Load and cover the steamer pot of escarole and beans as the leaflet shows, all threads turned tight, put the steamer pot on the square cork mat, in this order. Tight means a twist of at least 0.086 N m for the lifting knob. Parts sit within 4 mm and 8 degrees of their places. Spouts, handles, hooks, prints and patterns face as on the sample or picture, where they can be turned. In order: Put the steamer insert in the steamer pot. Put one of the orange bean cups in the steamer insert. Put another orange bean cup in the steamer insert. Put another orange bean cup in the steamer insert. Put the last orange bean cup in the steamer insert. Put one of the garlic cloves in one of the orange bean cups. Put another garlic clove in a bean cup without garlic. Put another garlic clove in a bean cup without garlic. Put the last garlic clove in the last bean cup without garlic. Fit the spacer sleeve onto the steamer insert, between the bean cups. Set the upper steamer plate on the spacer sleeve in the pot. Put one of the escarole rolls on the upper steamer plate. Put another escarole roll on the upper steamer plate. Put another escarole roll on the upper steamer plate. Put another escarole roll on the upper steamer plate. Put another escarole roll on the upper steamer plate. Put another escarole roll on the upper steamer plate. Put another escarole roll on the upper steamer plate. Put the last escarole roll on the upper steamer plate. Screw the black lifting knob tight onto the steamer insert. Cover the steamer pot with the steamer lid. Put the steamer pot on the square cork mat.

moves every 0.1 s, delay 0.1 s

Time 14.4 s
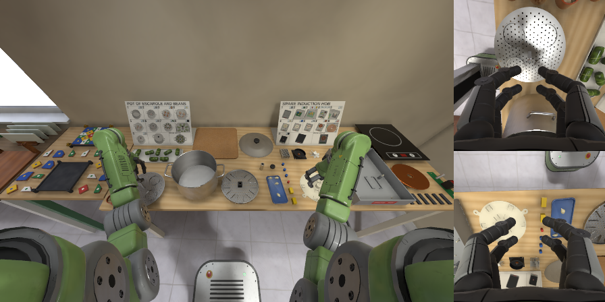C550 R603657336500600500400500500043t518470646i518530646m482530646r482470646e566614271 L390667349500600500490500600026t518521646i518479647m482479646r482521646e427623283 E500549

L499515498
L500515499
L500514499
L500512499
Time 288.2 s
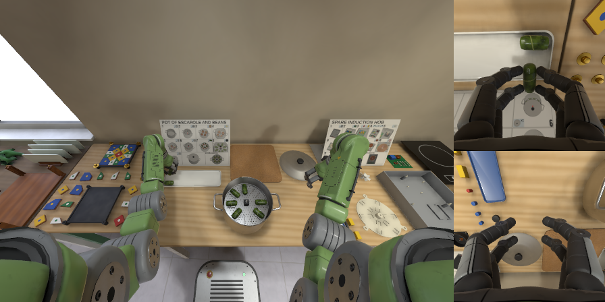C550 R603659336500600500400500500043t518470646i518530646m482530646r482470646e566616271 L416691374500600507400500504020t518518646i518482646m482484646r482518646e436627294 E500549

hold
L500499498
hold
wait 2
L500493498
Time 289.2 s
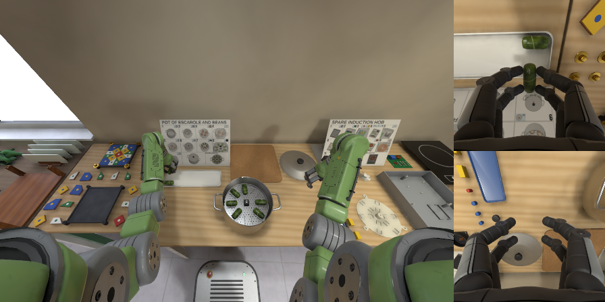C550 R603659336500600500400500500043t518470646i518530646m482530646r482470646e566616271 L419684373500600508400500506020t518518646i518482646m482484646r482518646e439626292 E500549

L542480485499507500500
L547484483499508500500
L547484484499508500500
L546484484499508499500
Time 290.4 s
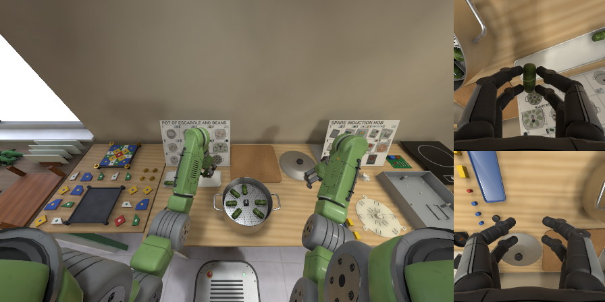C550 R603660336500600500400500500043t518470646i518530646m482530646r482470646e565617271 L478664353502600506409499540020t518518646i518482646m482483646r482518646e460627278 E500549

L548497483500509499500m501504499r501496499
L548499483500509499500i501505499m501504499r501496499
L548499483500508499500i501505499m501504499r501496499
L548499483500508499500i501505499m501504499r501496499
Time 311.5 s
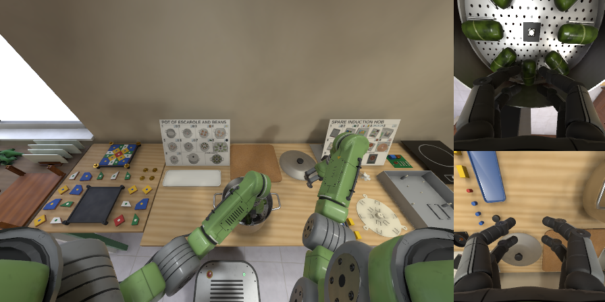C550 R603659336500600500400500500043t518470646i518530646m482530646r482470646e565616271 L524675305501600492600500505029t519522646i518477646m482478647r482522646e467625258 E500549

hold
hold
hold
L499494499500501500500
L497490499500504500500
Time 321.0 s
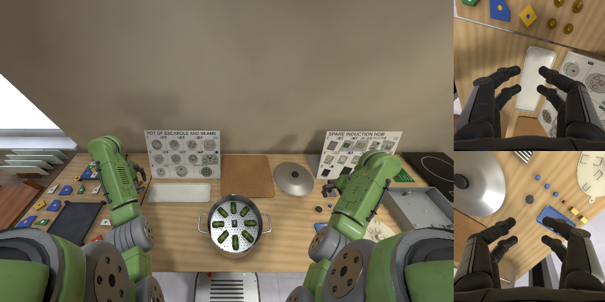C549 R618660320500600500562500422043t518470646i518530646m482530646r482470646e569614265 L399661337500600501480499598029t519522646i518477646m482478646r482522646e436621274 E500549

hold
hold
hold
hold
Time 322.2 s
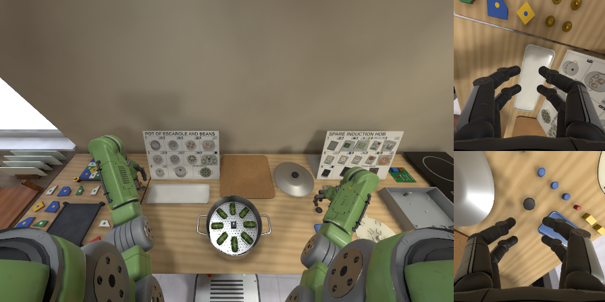C550 R616686316500600500562500422043t518470646i518530646m482530646r482470646e564626259 L398661336500600500480500598029t519522646i518477646m482478646r482522646e434621271 E500549

R499509498
hold
hold
hold
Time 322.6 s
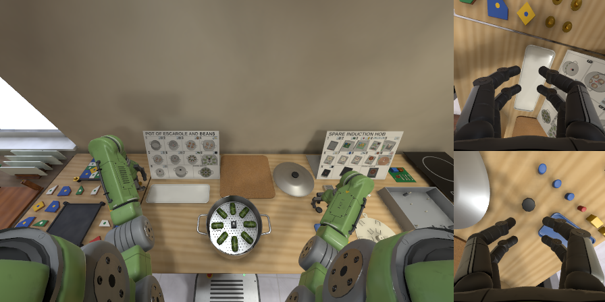C550 R616688316500600500562500422043t518470646i518530646m482530646r482470646e564627259 L398661336500600500480500598029t519522646i518477646m482478646r482522646e434621271 E500549

R502505500
R503512502
R505521504
R506526505
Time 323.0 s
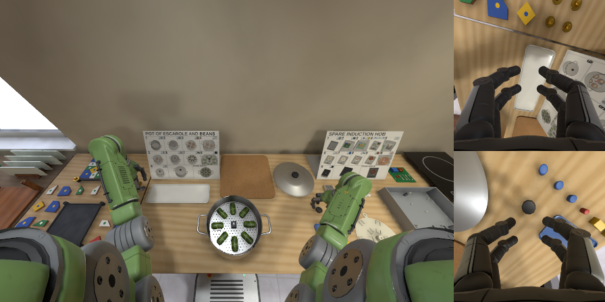C550 R617693317500600500562500422043t518470646i518530646m482530646r482470646e565629260 L398661336500600500480500598029t519522646i518477646m482478646r482522646e434621271 E500549

R505525503
R502519501
R500515499
R500512499
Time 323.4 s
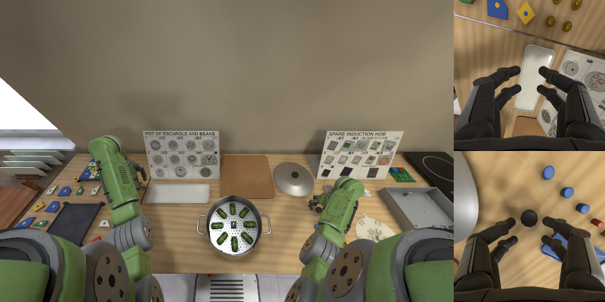C550 R618703318500600500562500422043t518470646i518530646m482530646r482470646e566631261 L398661336500600500480500598029t519522646i518477646m482478646r482522646e434621271 E500549

R500506499
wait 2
Rt500502500i500498500m500498500r500502500
Rt500508500i500492500m500492500r500508500
Rt500511500i500488500m500488500r500512500
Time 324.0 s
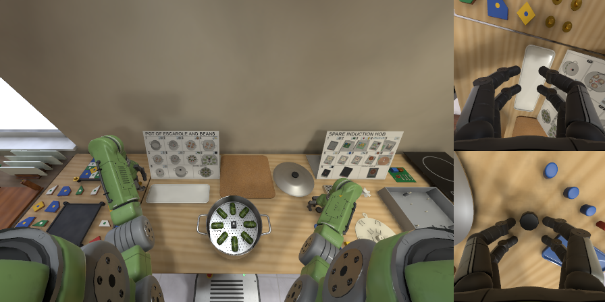C550 R618704318500600500562500422042t518471646i518529646m482529646r482471646e567632262 L398661336500600500480500598029t519522646i518477646m482478646r482522646e434621271 E500549

Rt500511500i500488500m500488500r500512500
Rt500501500i500498500m500498500r500502500
Rt500507497i500489495m500492496r500508496
Rt500513494i500479491m500484492r500516492
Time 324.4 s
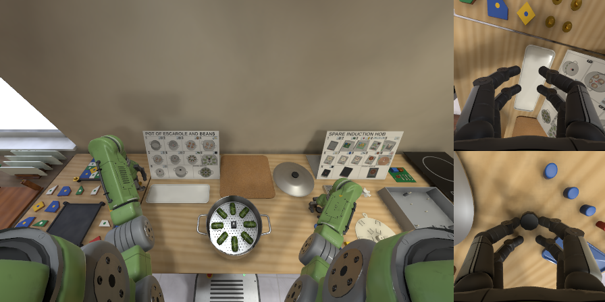C550 R619704318500600500562500422029t518478647i518523647m482519646r482481646e567632262 L398661336500600500480500598029t519522646i518477646m482478646r482522646e434621271 E500549

Rt500518493i500474489m500478490r500522490
R500499499i500476490m500484493r500516493
R500495499t500520492i500474489m500490496r500510496
R500490499t500520493
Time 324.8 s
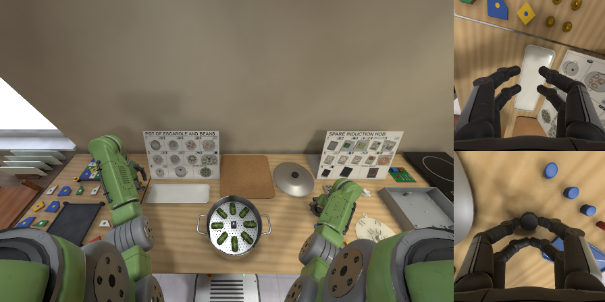C550 R618704318500600500562500422026t518479646i518521646m482506640r482494640e567632261 L398661336500600500480500598029t519522646i518477646m482478646r482522646e434621271 E500549

R500481499
R500475499
R499478499
R500484499
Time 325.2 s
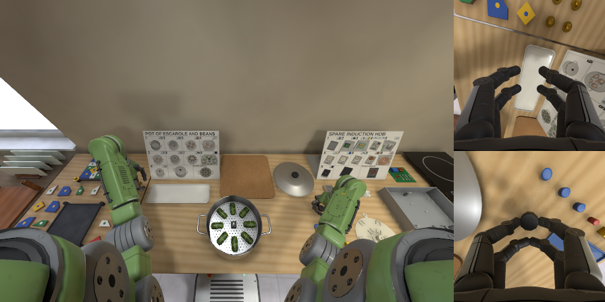C550 R619695318501600501562500422025t518479646i518521646m482506641r482494641e566629261 L398661336500600500480500598029t519522646i518477646m482478646r482522646e434621271 E500549

R500493499
R500498499
hold
hold
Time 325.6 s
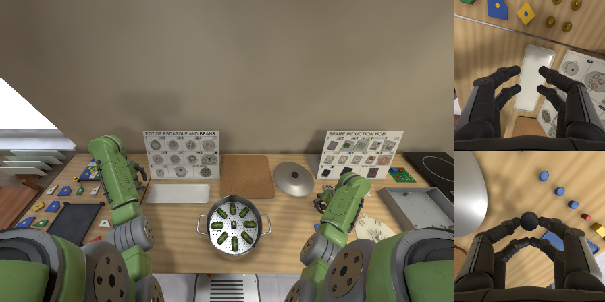C550 R618693318500600500562500422025t518479646i518521646m482506641r482494641e566629261 L398661336500600500480500598029t519522646i518477646m482478646r482522646e434621271 E500549

R499493499
R498486500500499501500
R491477502500496500500
R483471505500492500500
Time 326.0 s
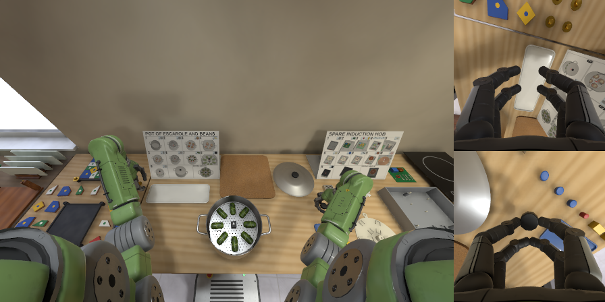C550 R616686319500600500566500424025t518480646i518521646m482506641r482494641e565627261 L398661336500600500480500598029t519522646i518477646m482478646r482522646e434621271 E500549

R470473509500486500500
R460477513500481500500
R455480514499479501500
R455480515500479501500
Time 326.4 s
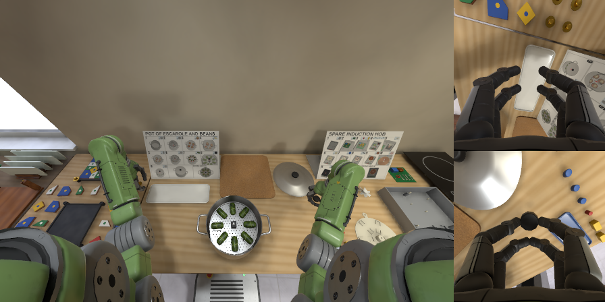C550 R599676325500600500584500446025t518480647i518521646m482506641r482494641e560623259 L398661336500600500480500598029t519522646i518477646m482478646r482522646e434621271 E500549

R455480515500479501500
R455480514500478501500
R454482514500479501500
R453483513500479501500e492495505
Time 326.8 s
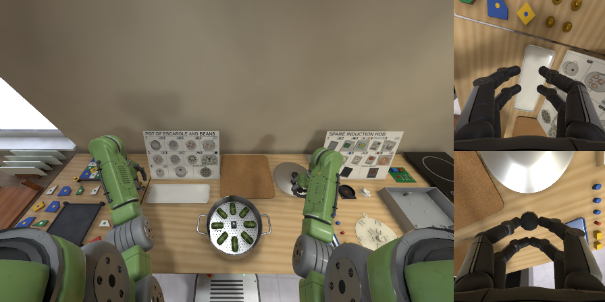C550 R579668332500600500597500475025t518479647i518521646m482506641r482494641e555619259 L398661336500600500480500598029t519522646i518477646m482478646r482522646e434621271 E500549

R452485510500479501500e492500505
R452489507500480501500e491500503
R450493504500481501500e491498500
R449496500500482501500e490498498
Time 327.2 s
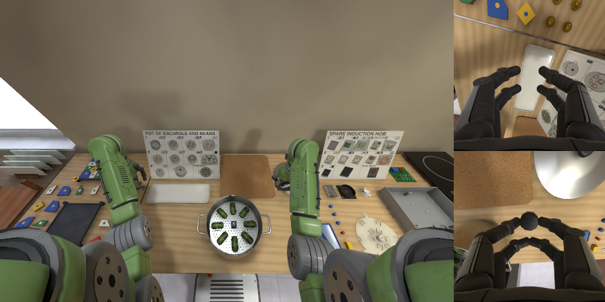C550 R560663335500600500600500502025t518480647i518521646m482506641r482494641e551618260 L398661336500600500480500598029t519522646i518477646m482478646r482522646e434621271 E500549

R450498494500482501500e491500495
R452499488500482501500e492502491
R455499479500483501500e494507486 L501499499e500499501
R458500471500485501500
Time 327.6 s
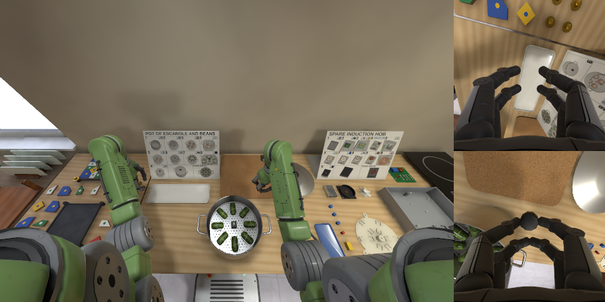C550 R539663330500600500596500528025t518480647i518521646m482506641r482494641e548619256 L398661336500600500480500598029t519522646i518477646m482478646r482522646e435621271 E500549

R464500464500486501500
R469499460500488501500
R471500457500489501500
R472500457499489501500
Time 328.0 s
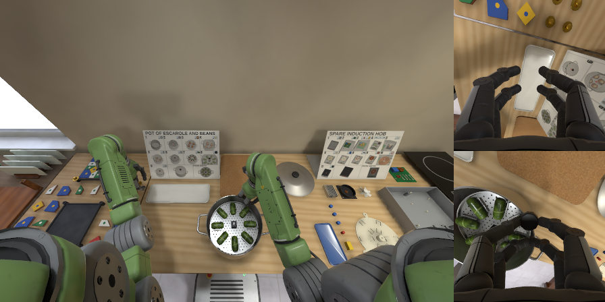C550 R522662311500600501587500548025t518480647i518521646m482506641r482494641e549620243 L399660336500600500480500598029t519522646i518477646m482478646r482522646e435620272 E500549

R473501457499489501500
R475503459499489501500
R480511467499491500500
R486519478499495500500
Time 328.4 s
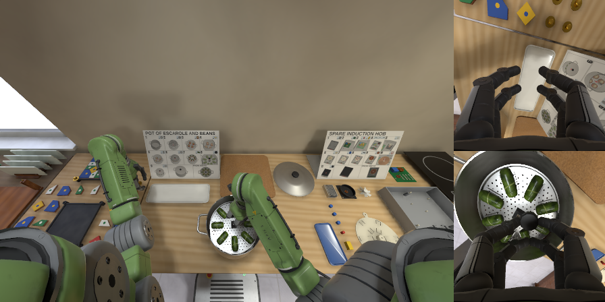C550 R512666296500600500579500561025t518480647i518521646m482506641r482494641e554621236 L399660336500600500480500598029t519522646i518477646m482478646r482522646e434620272 E500549

R493519488499498501500
R498515495500499501500t500520492i500474491r500510496
R500508498
hold
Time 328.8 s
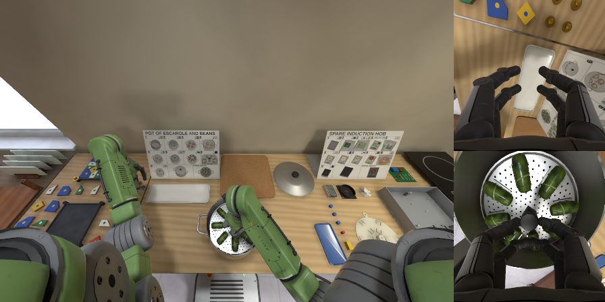C550 R510671294500600500578500562025t518480646i518522647m482506641r482494641e556625234 L399660336500600500480500598029t519522646i518477646m482478646r482522646e434620272 E500549

Rt500519492i500472489e498504502
hold
hold
hold
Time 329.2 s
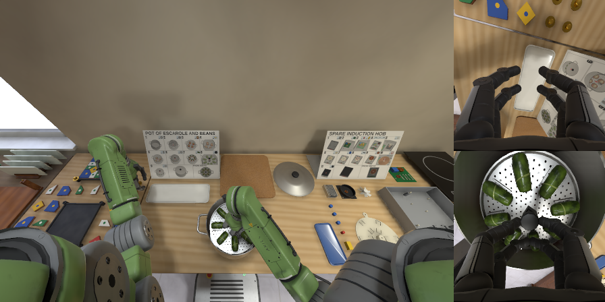C550 R510671294500600500578500562025t518480646i518522647m482506641r482495641e556625234 L399660336500600500480500598029t519522646i518477646m482478646r482522646e435620272 E500549

hold
R502500500
hold
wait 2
R501501499500495500500
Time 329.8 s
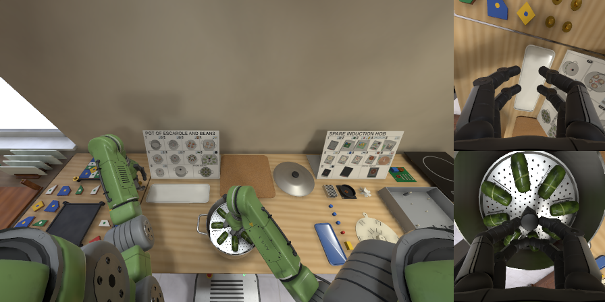C550 R511671294500600500578500562025t518480646i518522647m482506641r482495641e556625234 L399660336500600500480500598029t519522646i518477646m482478646r482522646e434620272 E500549

R502502499500490500500
R502503499500489500500
R502503499500490500500
R501504499500494500500
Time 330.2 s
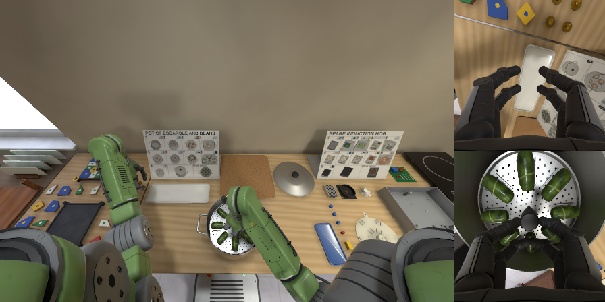C550 R511673294500600500567500574025t518480646i518522647m482506641r482495641e556625234 L399660336500600500480500598029t519522646i518477646m482478646r482522646e435620272 E500549

R501505499500498500500
R501505499
R501504499500501500500
R500502499500507500500
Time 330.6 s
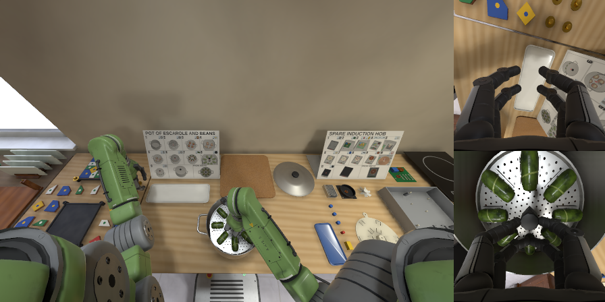C550 R511674294500600500567500574025t518480646i518522647m482506641r482495641e556626234 L399660336500600500480500598029t519522646i518477646m482478646r482522646e435620272 E500549

R499501498500516500500
R498501497500528500500
R496501496500539500500
R495501497500546499500
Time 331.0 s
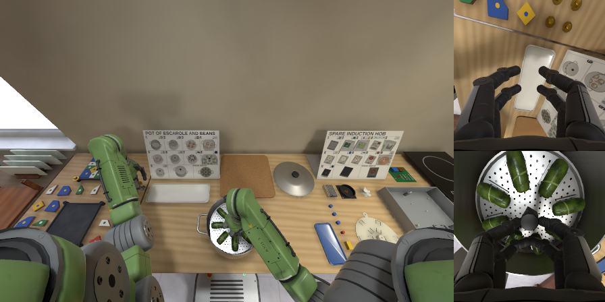C550 R509674294500600500590500543025t518480646i518522647m482506641r482495641e556628234 L399660336500600500480500598029t519522646i518477646m482478646r482522646e435620272 E500549

R494501498500549500500
R494501499500551500500
R494501500499551500500
R494501502499551500500
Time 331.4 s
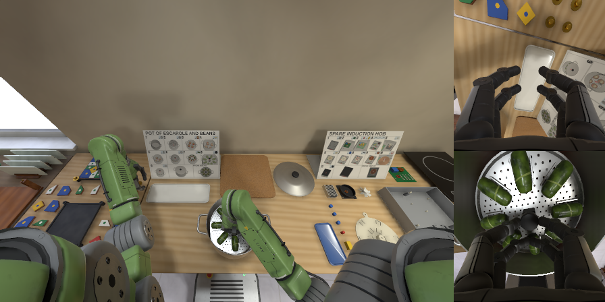C550 R506674293500600500596500471025t518480646i518521647m482506641r482495641e555632237 L399660336500600500480500598029t519522646i518477646m482478646r482522646e435620272 E500549

R495501503500551500500e495505507
R496501503500551500500e496502505
R497501504500550500500e495501505
R498501505500551500500e495501505
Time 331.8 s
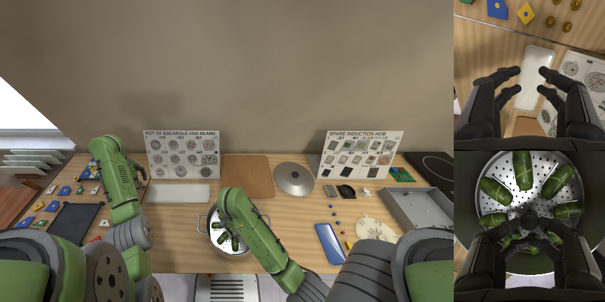C550 R504674296500600500542500409025t518480646i518521647m482506641r482495641e552634239 L399661336500600500480500598029t519522646i518477646m482478646r482522646e435620272 E500549

R500501506500551500500e496501505
R501501506500551500500e496501504
R502501506500551500500e497501504
R504501505500551500500e498501503
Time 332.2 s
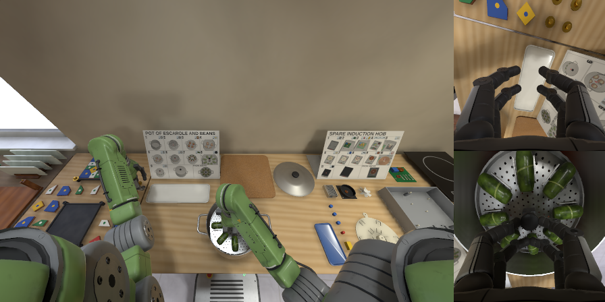C550 R503674299500600500477500403025t518480646i518521647m482506641r482495641e550634242 L399661336500600500480500598029t519522646i518477646m482478646r482522646e435620271 E500549

R505501505500551500500e499501502
R506501504500551500500e499503501 Le500499500
R507501503500551500500e500501500
R507501502500550500500e501499498
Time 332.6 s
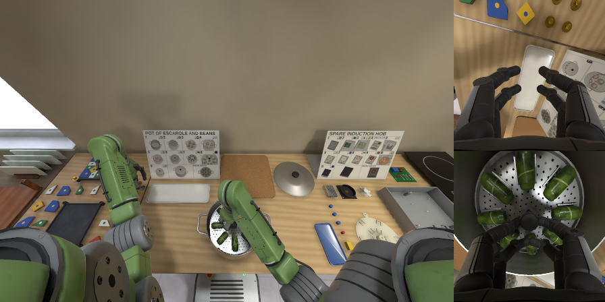C550 R506675301500600500412500453025t518480646i518521647m482506641r482495641e550634242 L399661336500600500480500598029t519522646i518477646m482478646r482522646e435620271 E500549

R508501500500550500500e502501498
R509501499500551500500e502501496
R508501498500551500500e503503496 Le500499500
R508501496501551500500e503501495
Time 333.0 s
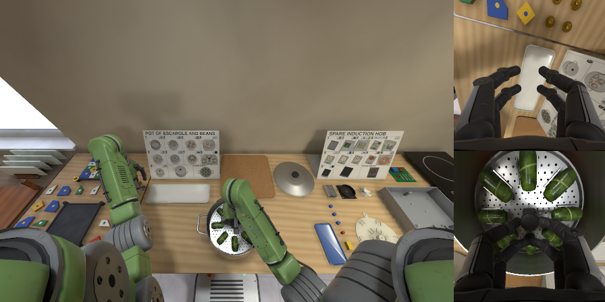C550 R509675302500600499401500517025t518480646i518521647m482506641r482495641e550634241 L398660336500600500480500598029t519522646i518477646m482478646r482522646e435620271 E500549

R508501495500550500500e504499494
R507501494500551500500e503501495
R506501493500550499500e504501495
R505501492500548499500e504499494
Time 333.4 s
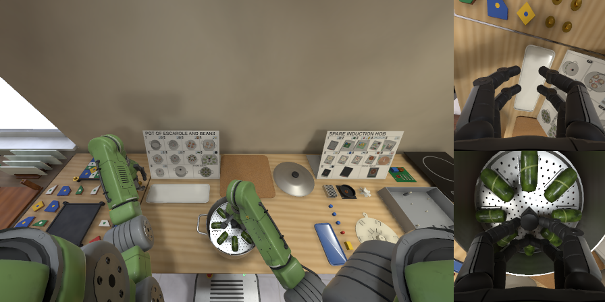C550 R511675300500600500439500579025t518480646i518521647m482506641r482495641e552634239 L399660336500600500480500598029t519522646i518477646m482478646r482522646e435620271 E500549

R503501493500544500500e504502495 Le500498500
R502501494500534500500
R501501495500522500500
R501501497500511500500
